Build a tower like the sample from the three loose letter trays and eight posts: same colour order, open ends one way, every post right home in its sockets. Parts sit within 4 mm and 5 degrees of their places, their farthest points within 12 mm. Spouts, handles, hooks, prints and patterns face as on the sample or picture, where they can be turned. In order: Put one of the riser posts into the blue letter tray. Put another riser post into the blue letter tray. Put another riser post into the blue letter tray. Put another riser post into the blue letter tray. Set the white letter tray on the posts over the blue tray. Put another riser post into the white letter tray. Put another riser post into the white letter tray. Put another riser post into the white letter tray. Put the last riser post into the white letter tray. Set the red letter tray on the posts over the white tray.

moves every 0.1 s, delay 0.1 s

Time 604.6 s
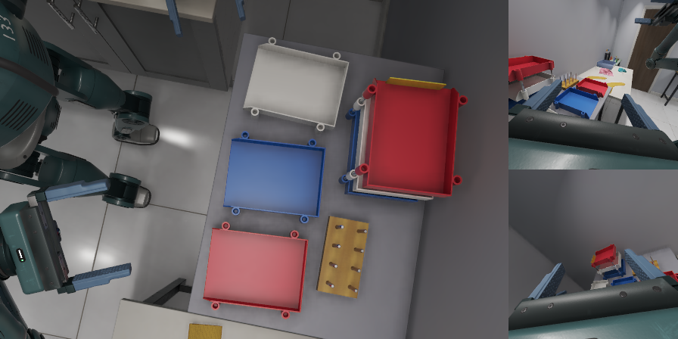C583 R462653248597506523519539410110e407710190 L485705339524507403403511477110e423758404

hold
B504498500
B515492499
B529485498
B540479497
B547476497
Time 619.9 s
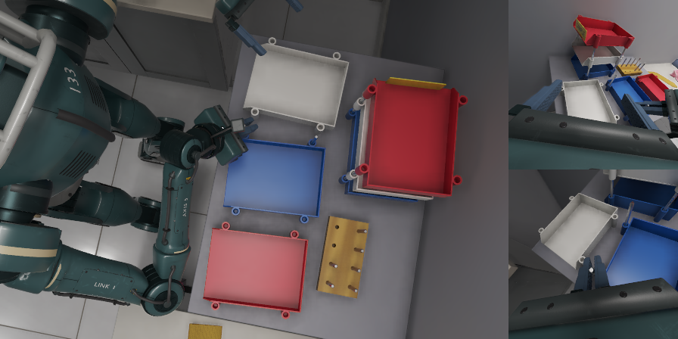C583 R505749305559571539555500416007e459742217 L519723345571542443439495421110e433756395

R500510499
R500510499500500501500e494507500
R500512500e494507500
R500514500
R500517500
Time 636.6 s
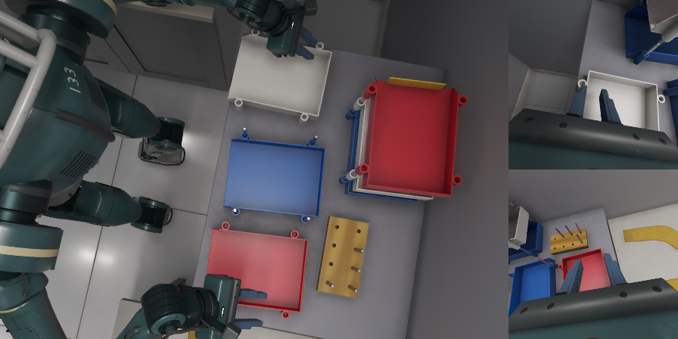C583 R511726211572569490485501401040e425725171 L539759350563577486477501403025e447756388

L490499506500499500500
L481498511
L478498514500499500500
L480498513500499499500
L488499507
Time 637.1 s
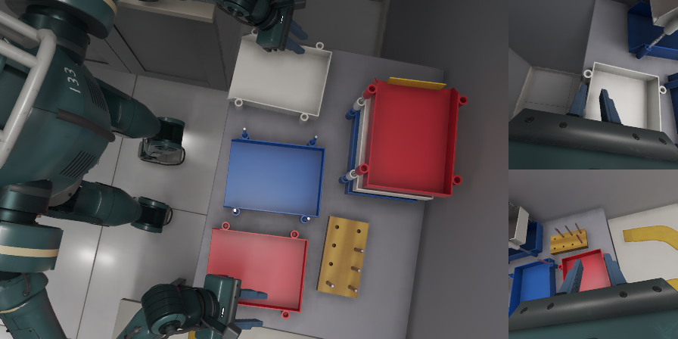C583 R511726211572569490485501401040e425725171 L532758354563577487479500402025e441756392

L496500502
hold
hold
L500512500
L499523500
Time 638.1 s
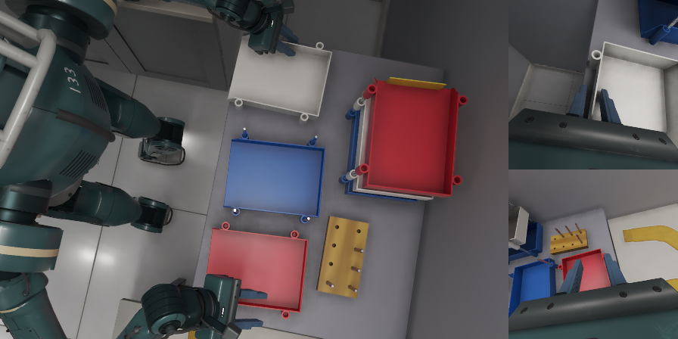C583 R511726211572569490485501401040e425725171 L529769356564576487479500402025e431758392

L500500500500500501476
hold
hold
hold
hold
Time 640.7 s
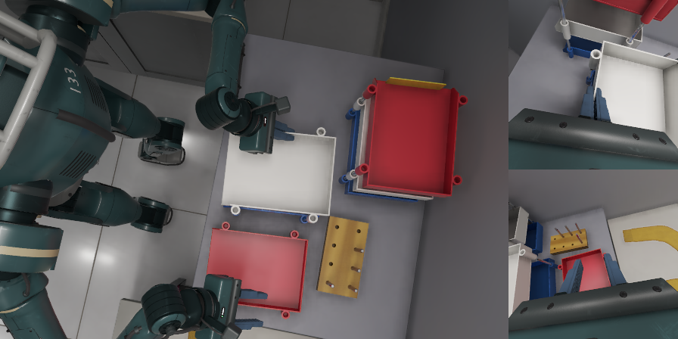C583 R511726211572569490485501401040e425725171 L525739296564576495490501400002e490727368

L500502500e502494505
L500500500499500500500
hold
hold
hold
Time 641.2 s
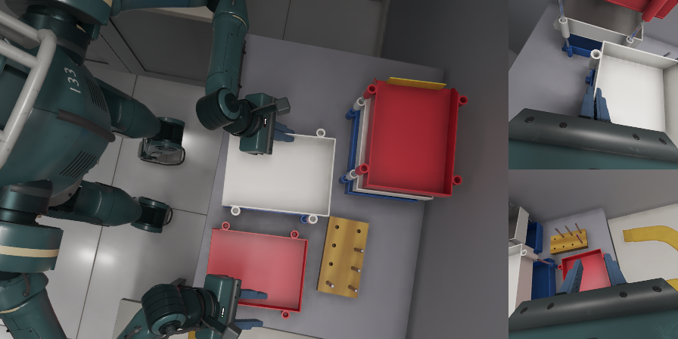C583 R511726211572569490485501401040e425725171 L525740296564576494490500400002e490725369

L499503500499500500500
L498506501e500498506
L498508501e501495507
L499508500e501494506
L499509500e500496505
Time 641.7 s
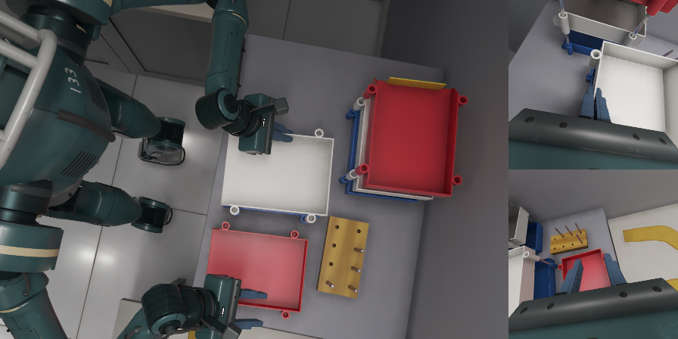C583 R511726211572569490485501401040e425725171 L524743296564576493490500400002e490725371

L500509500e500497505
L500510500501500500500e501497503
L500512501502500500500e501496502
L500514502504500500500e502495500
L500513502505500501500e502496498
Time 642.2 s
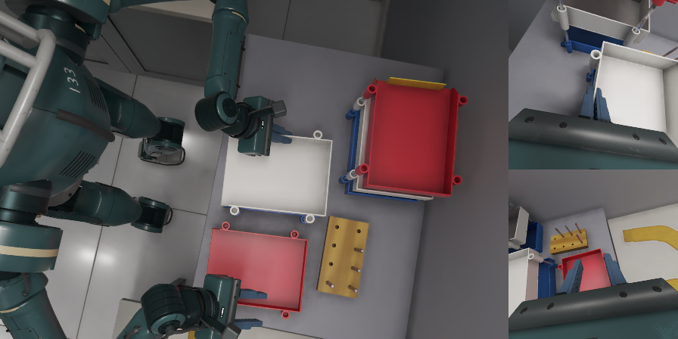C583 R511726211572569490485501401040e425725171 L524746296565576494490500400003e491722373

Le502498497
hold
hold
hold
R510505501500500500484 L500504501501500501500e501497500
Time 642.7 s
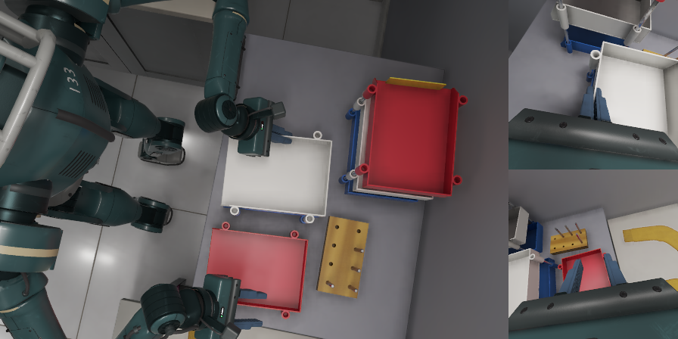C583 R510726211572569490485501401040e425725171 L524747296566575494490501400002e491720373

R521511503 L500501500499500501522e501495502
R533516506 L500500499e502494501
R540519508 L500497499
R543521508499499499500 L500483499e506483499
R544521508 L501468502500500500518e508473502
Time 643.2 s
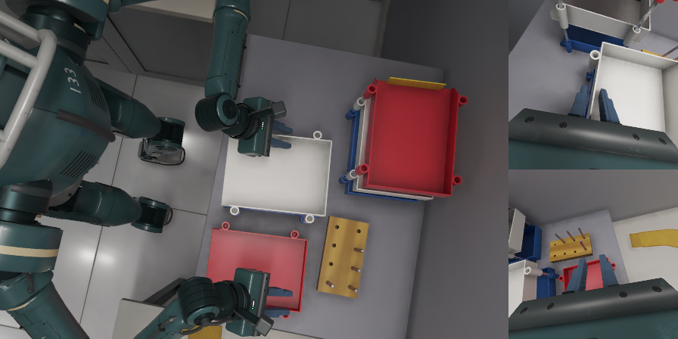C583 R523732213572569490485501401024e433730176 L524747296565576494490500400022e492718374

R544521508500499499500 L503464515500501499500e502475515
R544522508500499499500 L506470530499501498500e493482529
R542525507500499499500 L509480542499501497500
R537528507500499499500 L511487548500501497500
R524531503500499499500 L511491552500501497500
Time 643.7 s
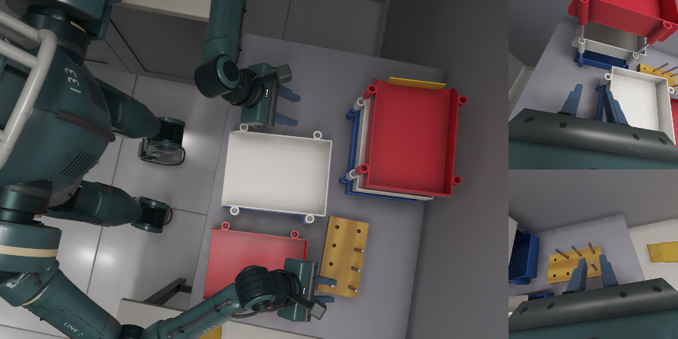C583 R549746218572568491487501401024e446734188 L527731310568573492489500401040e490707385

R512532500 L511492553500502497500
R504527500 L511492551500502497500
R502520500 L510492548499501497500
R501511500 L508493540
R500504500 L506495529500500499500
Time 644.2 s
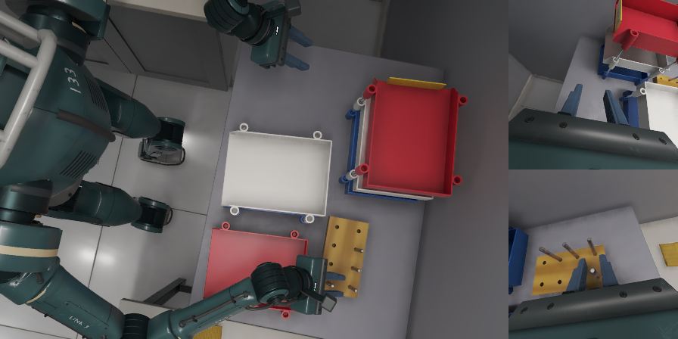C583 R554760219573568491487501401024e447738192 L532727337571570490486499401040e470703411

L504497514
L502499504
L500500500
L500500500500500499500
hold
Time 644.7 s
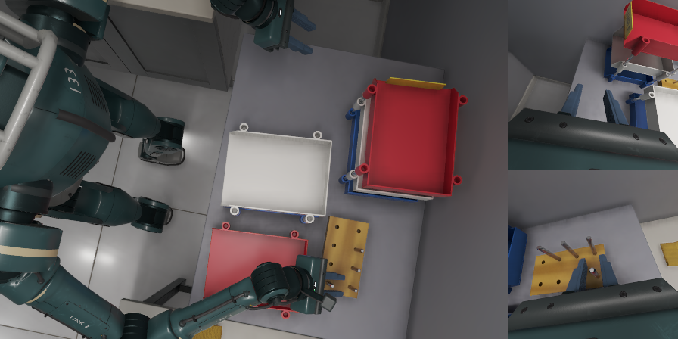C583 R554760219573568491487501401024e447738193 L533726342571569490486500401040e464701416

hold
R500500500500500500476
hold
hold
hold
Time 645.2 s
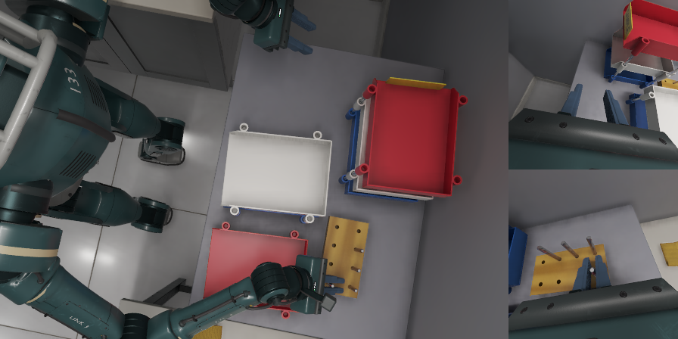C583 R554760219573568491487501401010e447738193 L533726342572569490486500401040e463701416

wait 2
R500498500
R500483500
R501466502500499500500
R501459514500495500500e512488502
R501461527500492500500
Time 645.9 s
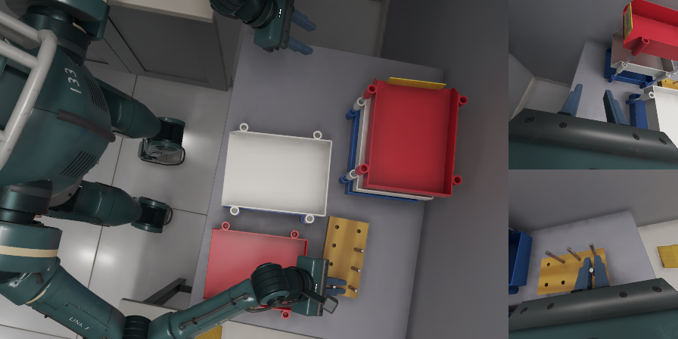C583 R555753219573568492488501401006e449735192 L533726342572569490486500401040e463701416

R502466540500491500500
R503472547500491500500
R503474551500490500500
R502476550500490500500
R500478551500491500500
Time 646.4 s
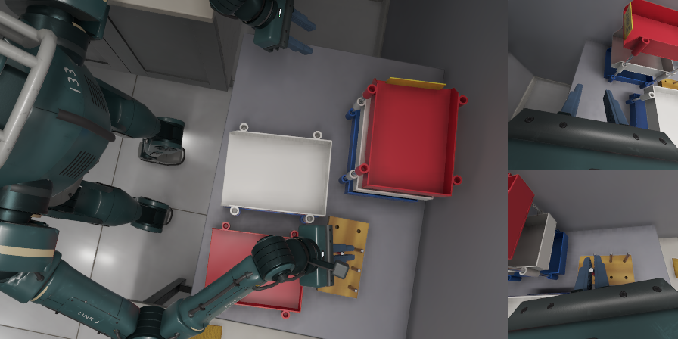C583 R555735240574568504504501400006e459729199 L533726342572569490486500401040e463701416

R498480553500491500500
R495484555500490500500e517494527
R493489555500490500500e514497527
R490494555500490500500e512498526
R487497554500490500500e510498525
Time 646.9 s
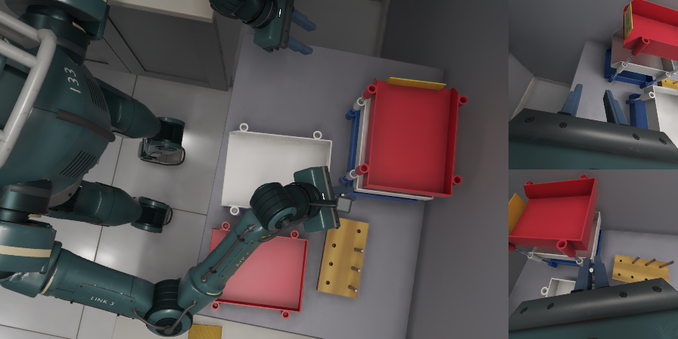C583 R553725269572568517522500403006e468725212 L533726342572569490486500401040e463701416

R486499554500490500500e508499526
R486499552501491500500e507499527
R488499543501493500500
R492500530500495500500
R496503515500497500500
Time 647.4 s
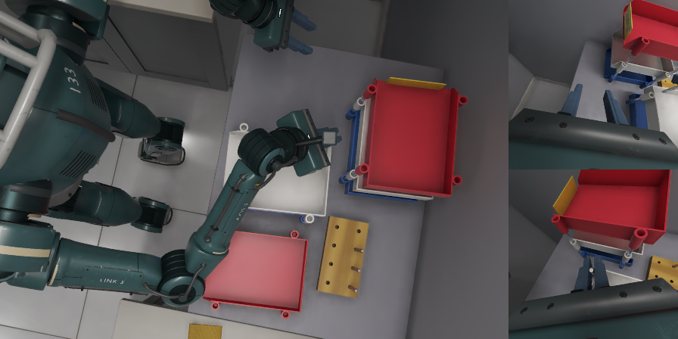C583 R546725296568568528538501407006e472724226 L533726342572569490486500401040e463701416

R498505505
R500504500
hold
hold
hold
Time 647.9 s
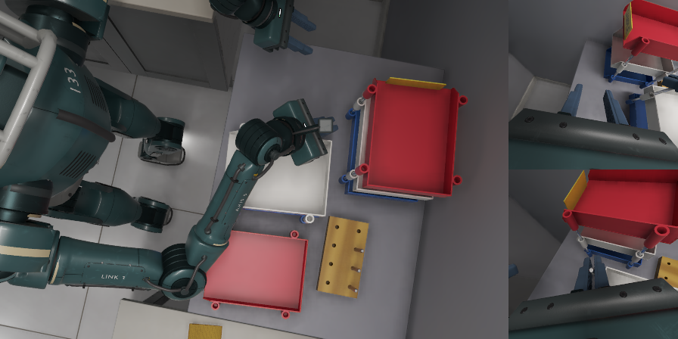C583 R545726300567568530540501409006e473725227 L533726342572569490486500401040e463701416

R500505500
R499509500
R499512499
R500512500
R500513500
R500516500499500501500
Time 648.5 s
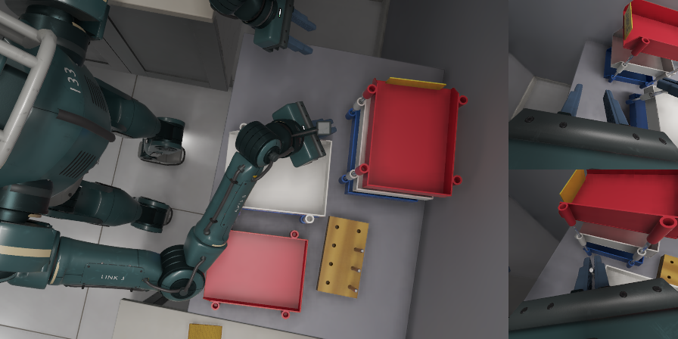C583 R544730300567568530540501409006e471727227 L533726342572569490486500401040e463701416

R501520500499500502500
R501520500
R500517499
R500517499499500503500
R501517499
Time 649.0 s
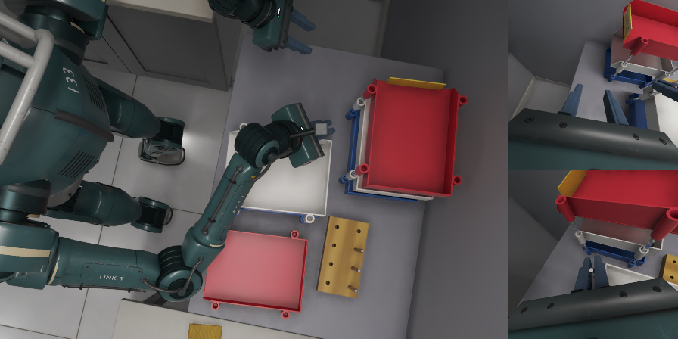C583 R544733300568567531541500409006e471728226 L533725342572569490486500401040e463701416

hold
R501516499
R501513499
R501509499499500502500
R501505499
R501501499500501501517
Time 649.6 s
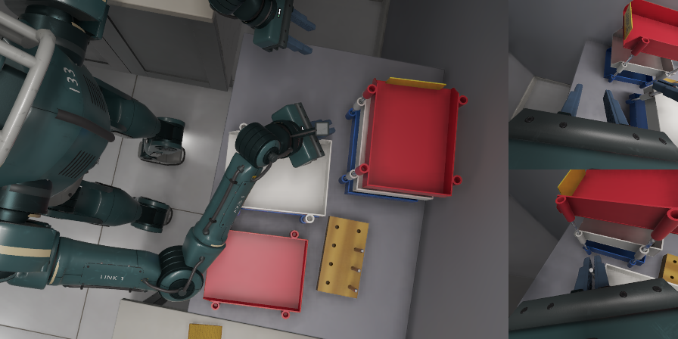C583 R544733300567567530541500409006e471728226 L533726342572569490486500401040e463701416

hold
R500501499500500500500 L500500500
R500500500
R500497500
R500485500
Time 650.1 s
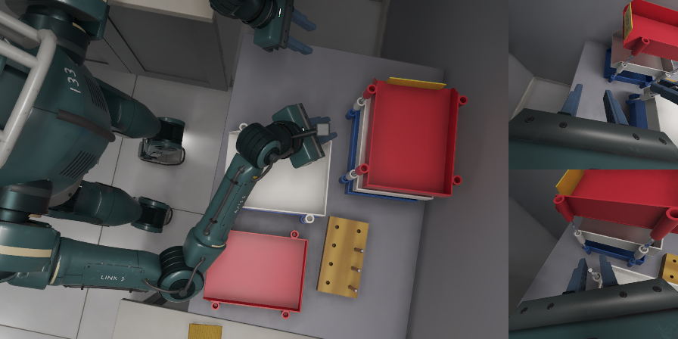C583 R544733300567568530541501409023e471728226 L533726342572569490486500401040e463701416

R500471499e507487505
R501462493499501501500
R501460484499502503500
R502468469499503503500
R504481457499503503500
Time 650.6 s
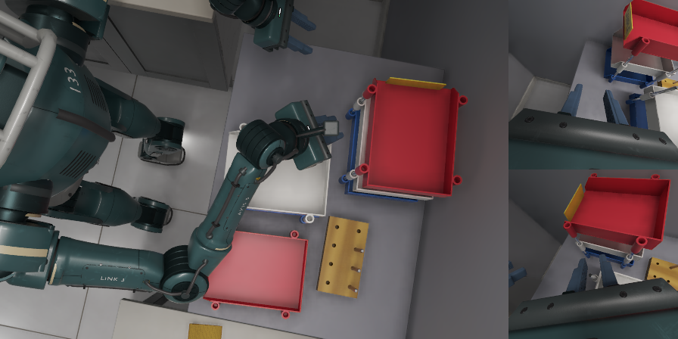C583 R545716295566570528539501408023e474720227 L533726342572569490486500401040e463701416

R508495451499502503500
R511505452499502503500
R515517455499503503500e490509479
R517524459499503502500
R518529461499502502500
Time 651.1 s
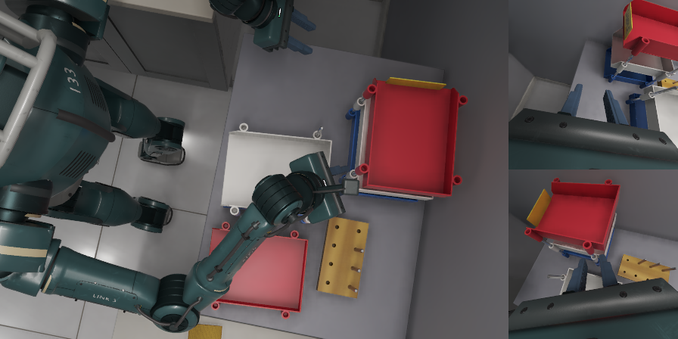C583 R550716273564573524535501406023e472718214 L533726342572569490486500401040e463701416

R519529462499502502500
R519530462499502503500
R519529462499503503500
R518529462499503502500
R517531464499502502500
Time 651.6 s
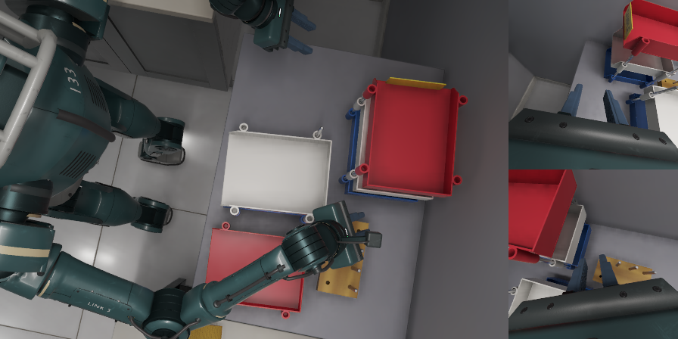C583 R561733250561577520530501405023e468722207 L533726342572569490486500401040e463701416

R516536471499502503500
R513541481499503503500e499498497
R508541491e499500497
R505534496499502501500e499504502
R502529501e499505504
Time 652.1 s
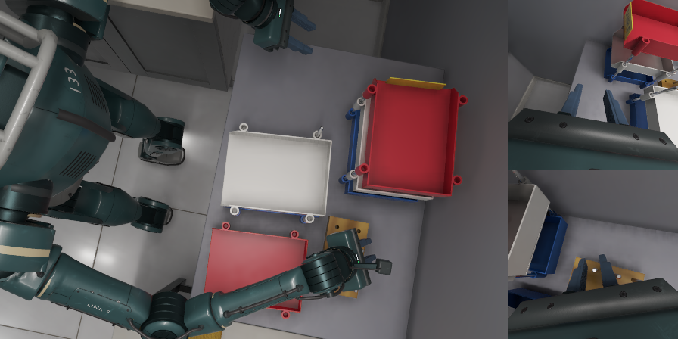C583 R568753239558580516527500404023e467722205 L533726342572569490486500401040e463701416

R502521501e499503502
R501511500e499501500
hold
hold
hold
hold
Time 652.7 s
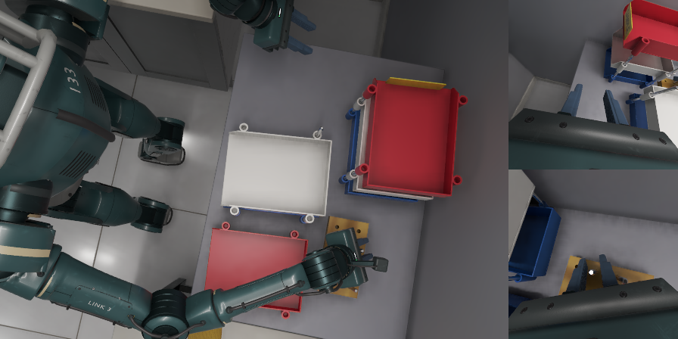C583 R569761239558580516526500403023e466724206 L533726342572569490486500401040e463701416

R500500500500500500477
hold
hold
hold
hold
hold
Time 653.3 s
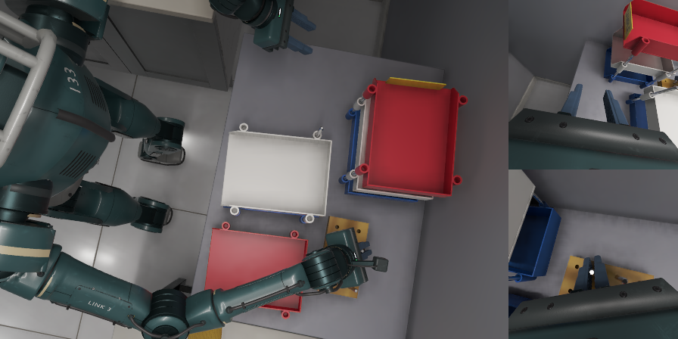C583 R569761239558580516526500403007e466724206 L533726342572569490486500401040e463701416

R500491500
R500474500
R497459505500499500500
R489454512500497500500
R482455519500495500500
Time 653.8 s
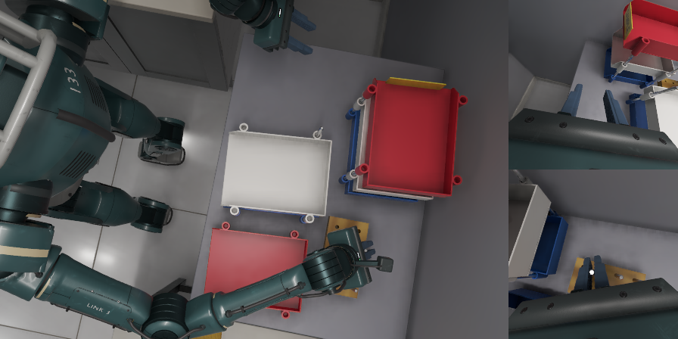C583 R569751240558580516527500404007e467720205 L533726342572569490486500401040e463701416

R476458525500495500500
R472461530501495500500
R469465532501495501500
R467470535500495501500
R464477538500495501500
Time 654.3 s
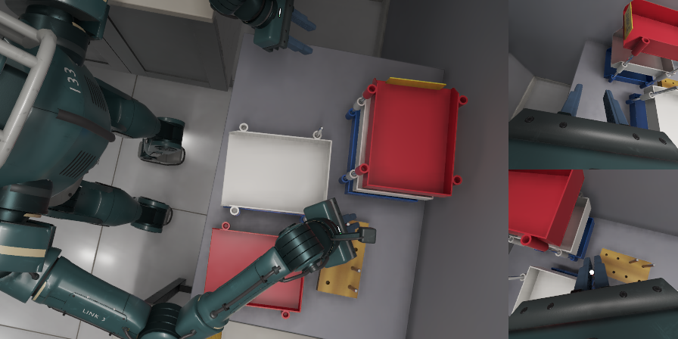C583 R553727255556580522536500407007e468715201 L533726342572569490486500401040e463701416

R462486540500495500500
R461494541500494500500
R460501542500494501500
R461504541500495501500
R461504541500495500500
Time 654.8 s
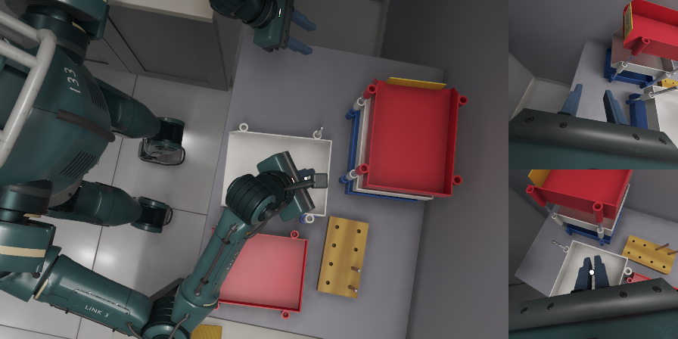C583 R532722276553580527545500411007e469715204 L533726342572569490486500401040e463701416

R461505541500495500500
R460505541500495501500
R460505541500495501500e508506526
R465504537500496500500e507507525
R473502528501497500500
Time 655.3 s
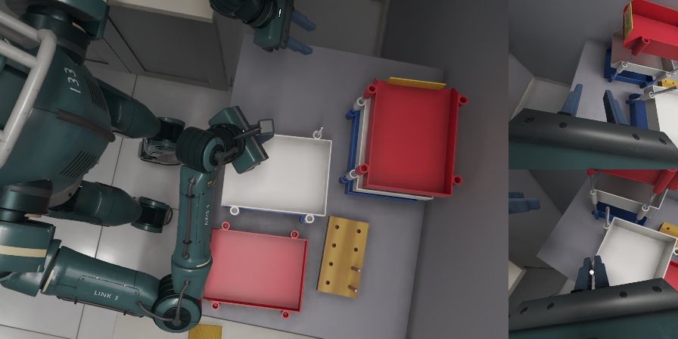C583 R512725296551580531552500414007e472718214 L533726342572569490486500401040e463701416

R483503517
R494504507500499500500
R499504502
R500503500
hold
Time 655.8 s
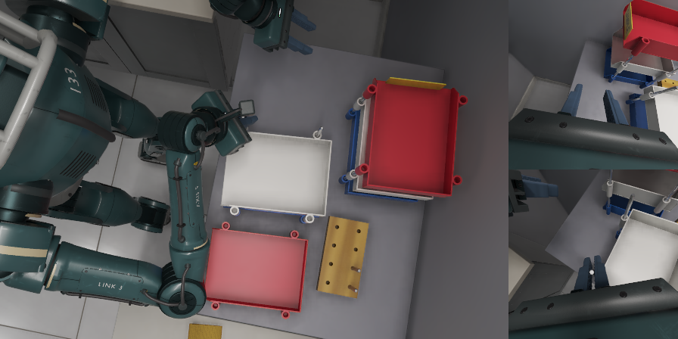C583 R504727304550580533554500416007e473719220 L533726342572569490486500401040e463701416

hold
hold
R500504500
R499509500
R499511500
R500511500
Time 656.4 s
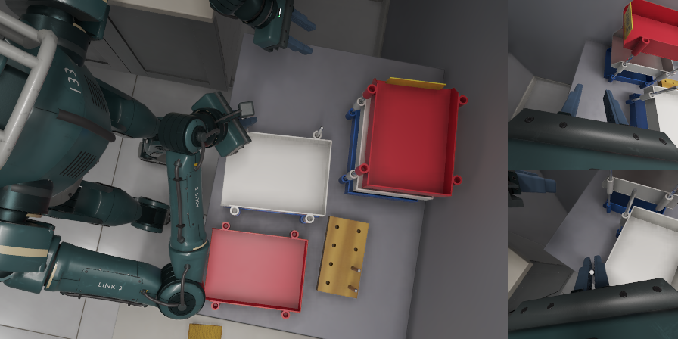C583 R504729304550580533554500416007e473720220 L533726342572569490486500401040e463701416

R500512500500499501500
R500514500
R500517500499500502500
R500517500
R500513499
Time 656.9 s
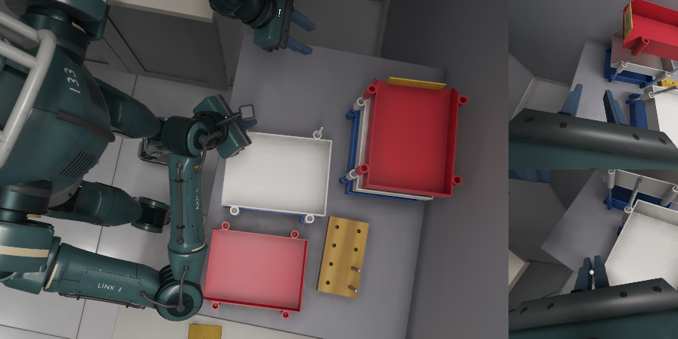C583 R504734304550580533555501416007e471723218 L533726342572569490486500401040e463701416

hold
hold
R501507500
R501502500499500501517
R501500500
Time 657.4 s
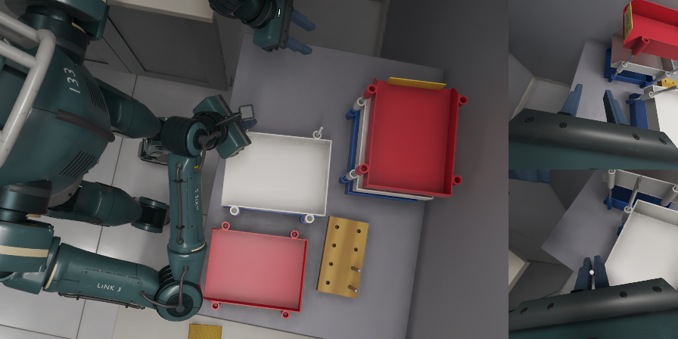C583 R504734304549580533555501417007e471723218 L533726342572569490486500401040e463701416

hold
hold
R500497500
R500485500
R502472499500501500500e506489507
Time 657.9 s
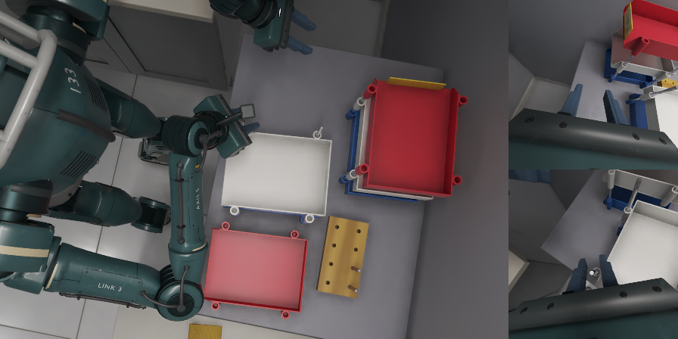C583 R504733304549580533555500417024e472722219 L533726342572569490486500401040e463701416

R510464494500505499500e508482507
R520464489501508499500e508478504
R533478483501509498500e504485496
R542495477500508498500e499494490
R545505472500508499500
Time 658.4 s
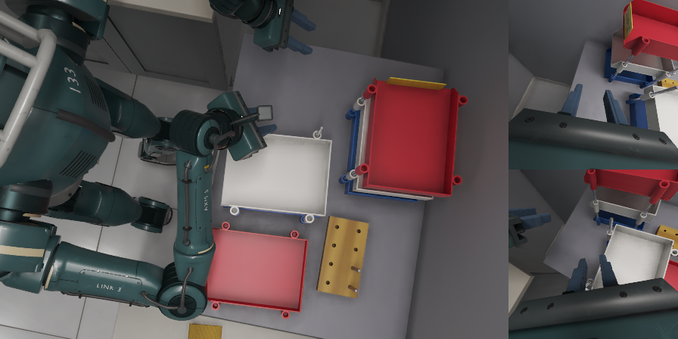C583 R515718299554579528545500411024e475714220 L533726342572569490486500401040e463701416

R543508470501508498500
R539511467501508498500
R536512463500508498500
R531513459500508498500
R527515456500508498500
